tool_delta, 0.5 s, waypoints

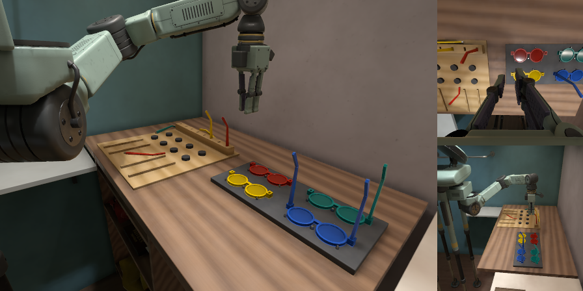R 81 127 612, 2 100 2, 64 0 -77, 20. Base. Camera 1135, 1 37 93, 100 -3 0

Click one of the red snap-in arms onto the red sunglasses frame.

R530388511501504500500
